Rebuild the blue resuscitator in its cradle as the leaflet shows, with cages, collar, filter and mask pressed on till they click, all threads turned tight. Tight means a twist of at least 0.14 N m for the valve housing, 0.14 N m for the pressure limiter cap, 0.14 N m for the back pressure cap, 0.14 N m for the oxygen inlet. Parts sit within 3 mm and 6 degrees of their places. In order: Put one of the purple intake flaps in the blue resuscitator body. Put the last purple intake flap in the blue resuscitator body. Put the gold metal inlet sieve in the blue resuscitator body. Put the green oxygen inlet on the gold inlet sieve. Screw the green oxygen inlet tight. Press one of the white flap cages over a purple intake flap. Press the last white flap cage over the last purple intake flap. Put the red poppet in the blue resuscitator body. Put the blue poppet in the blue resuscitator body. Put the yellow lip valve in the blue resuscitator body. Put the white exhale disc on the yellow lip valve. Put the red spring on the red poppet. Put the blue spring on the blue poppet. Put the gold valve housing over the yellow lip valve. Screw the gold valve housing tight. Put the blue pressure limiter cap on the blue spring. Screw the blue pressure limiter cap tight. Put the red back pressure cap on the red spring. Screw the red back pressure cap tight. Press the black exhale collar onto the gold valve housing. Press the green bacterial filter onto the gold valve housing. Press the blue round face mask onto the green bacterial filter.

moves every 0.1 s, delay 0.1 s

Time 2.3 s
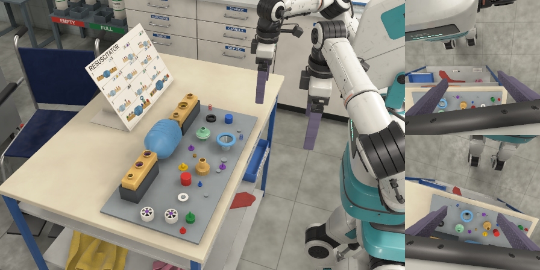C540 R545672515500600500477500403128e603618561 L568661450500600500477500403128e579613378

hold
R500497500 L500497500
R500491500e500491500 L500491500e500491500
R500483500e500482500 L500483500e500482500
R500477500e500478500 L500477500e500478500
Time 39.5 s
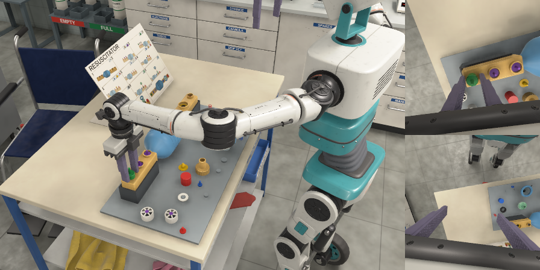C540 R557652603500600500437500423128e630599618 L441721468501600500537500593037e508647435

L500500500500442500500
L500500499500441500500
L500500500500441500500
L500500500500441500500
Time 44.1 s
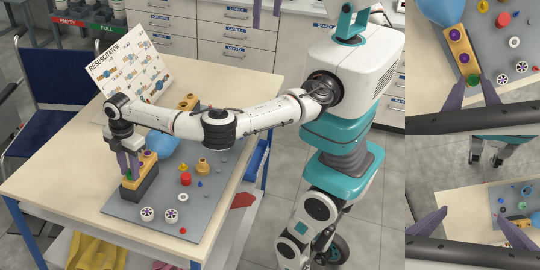C540 R557652603500600500437500423128e630599619 L440721468500600500588500453037e508648435

L500500500500441500500
L500500500500441500500e501497500
L500500500500441500500
L500499500500441500500
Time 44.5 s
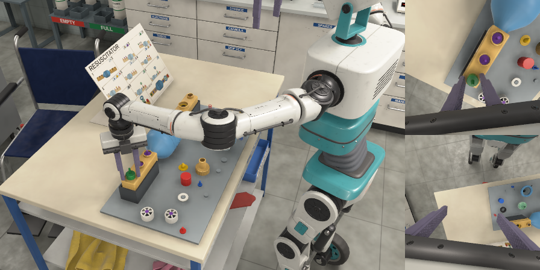C540 R557652603500600500436500423128e630599619 L440721468500600500592500539037e508648435

L500500500500441500500
L500500500500441500500
L500500500500442500500e501496500
L500500499500442500500
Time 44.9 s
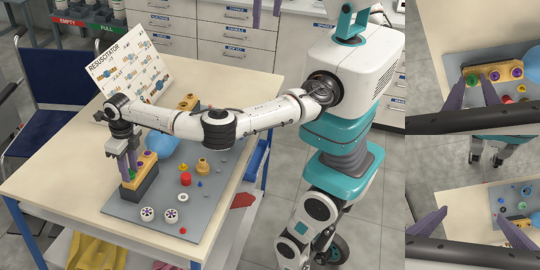C540 R557652603500600500437500423128e630599618 L440721468500600500527499596037e508648435

L500500500500441500500
L500501500499441500500
L500500500499441500500
L500499500500441500500
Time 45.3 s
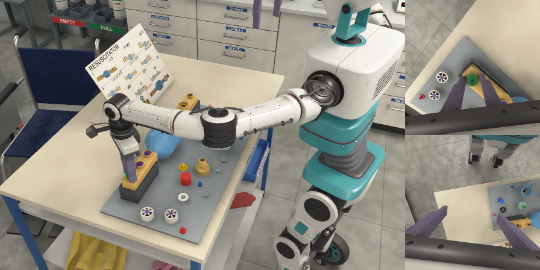C540 R557652603500600500437500423128e630599618 L440721468500600500443500582037e508647435

L501500500500441500500
L500501500500441500500e501497500
L500500500500442500500
L500499500500446500484
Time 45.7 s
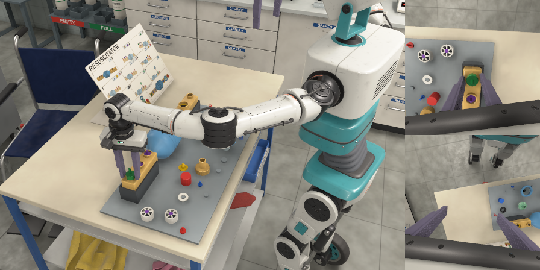C540 R557652603500600500437500423128e630599618 L440721468500600500400500507037e508647435

L500500500500465500500
L500501500500490500500
L500500500500521500500
L500500500500546500500
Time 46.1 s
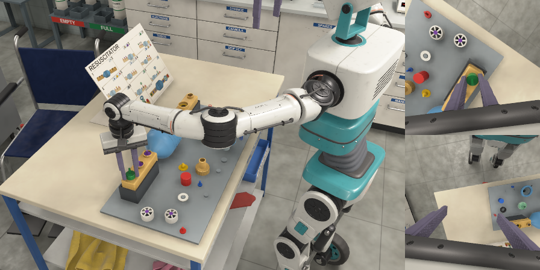C540 R557652603500600500437500423128e630599618 L440721468500600500404500471029e508647435

L500500500500557500500
L500500500500559500500e499499501
L500500500500559500490
L500500500500559500500
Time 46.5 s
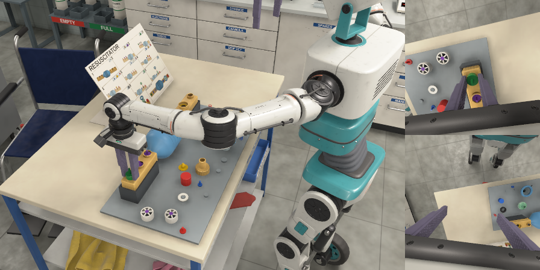C540 R557652603500600500437500423128e630599618 L441721468500600500415500552029e508647435

L500500500500559500500
L500500500500559500500e501497500
L500500500500559500500
L500500500500559500500
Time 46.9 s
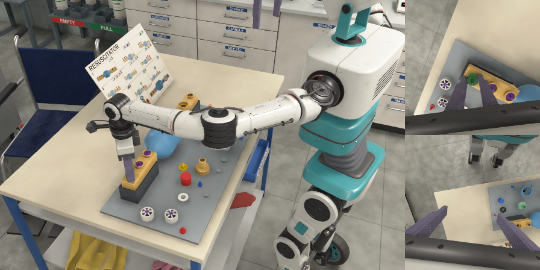C540 R557652603500600500437500423128e630599618 L441721468500600500487500599029e508647435

L500500500500558500500
L500500500500558500500
L500500501500559500500
L500500501500559500500
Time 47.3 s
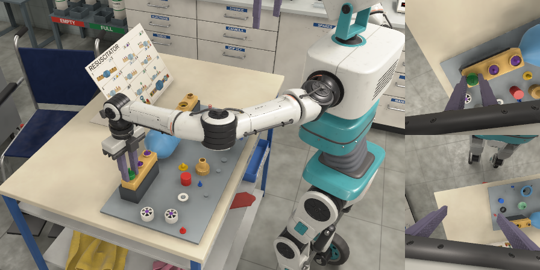C540 R557652603500600500437500423128e630599618 L440721468500600500568500573029e508648435

L500500501500559500500
L500500501500559500500e499499501
L500500501500559500500
L500500501500559500500
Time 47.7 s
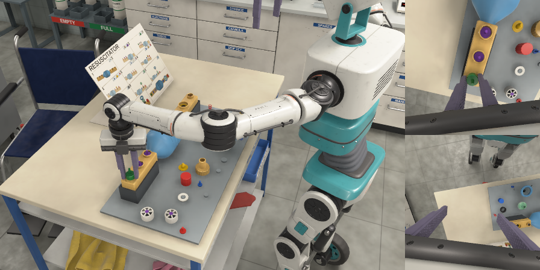C540 R557652603500600500437500423128e630599618 L440721468500600500600500493029e508648435

L501500501500559500500
L501500501500559500500e499497501
L500500502500559500500
L500500502500555500500
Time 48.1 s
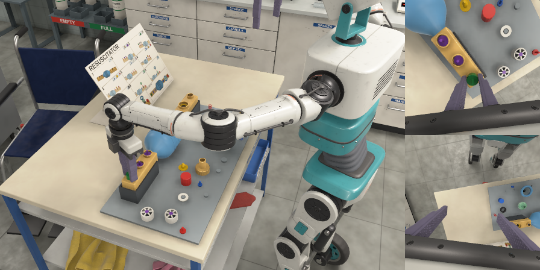C540 R557652603500600500437500423128e630599618 L440721468500600500557500418029e508648435

L500500501500535500500
hold
hold
hold
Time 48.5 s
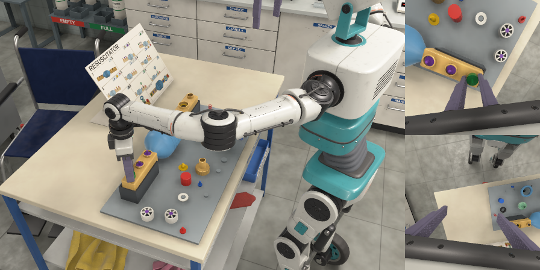C540 R557652603500600500437500423128e630599618 L440721468500600500519500402029e508648435

L500500501500501500510
L500500501500498500509
L500500501500479500500
L500500501500457500500
L500500501500446500500
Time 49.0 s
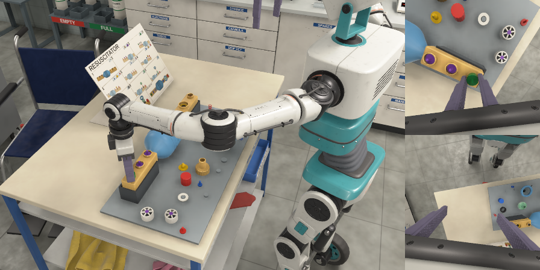C540 R557652603500600500437500423128e630599618 L440721468500600500530500405032e508648435

L500500500500445500500
L500500499500445500500
L500500499500445500500e501496500
L500500500500445500500
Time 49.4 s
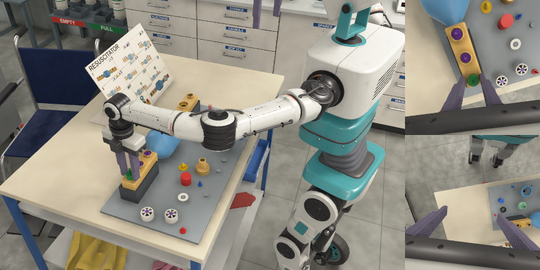C540 R557652603500600500437500423128e630599618 L440721468500600500590500457038e508648435

L500499500500446500500
L500500499500446500500
L500501499500445500500
L500500500500445500500
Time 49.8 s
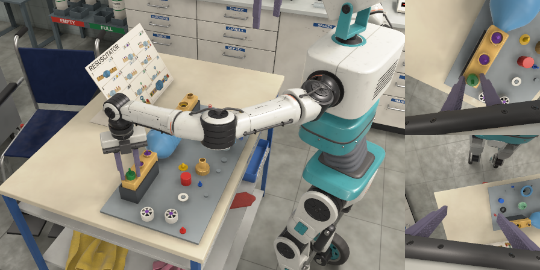C540 R557652603500600500437500423128e630599618 L440721468500600500593500537038e508648435

L500500500500445500500
L500500500500445500500e499497501
L500500500500445500500
L500499501500446501500
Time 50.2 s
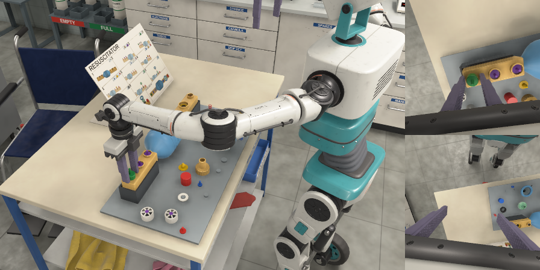C540 R557652603500600500437500423128e630599618 L441721468501600500535499594038e508647435

L500501500499446500500
L500500500500445500500
L500500500500445500500e499498501
L500500499500445500500
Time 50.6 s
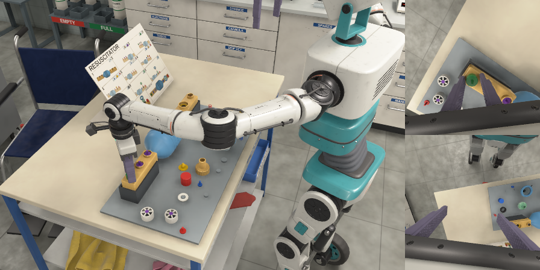C540 R557652603500600500437500423128e630599618 L440721468500600500455500589038e508648435

L500500501500445500500
L500500500500445500500
L500500500500446500500e499498501
L500500500500446500500
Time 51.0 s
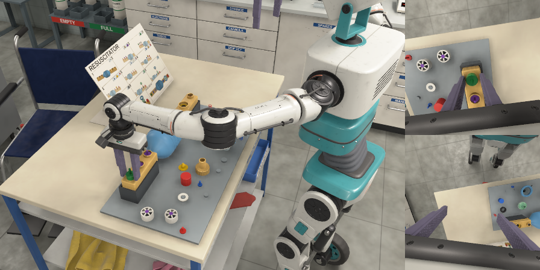C540 R557652603500600500437500423128e630599618 L440721468500600500404500526038e508647435

L500500501500449500484
L500500500500467500500
L500500500500491500500
L500500500500521500500
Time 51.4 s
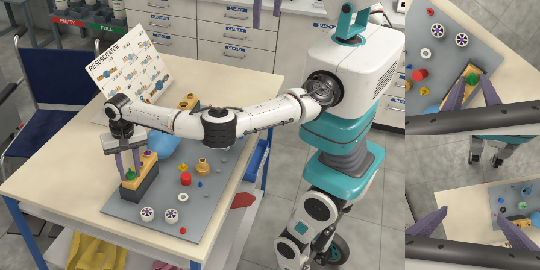C540 R557652603500600500437500423128e630599619 L440721468500600500409500459038e508647435

L500500500500544500500
L500500500500554500500e499498501
L500500499500557500500
L500500499500557500500
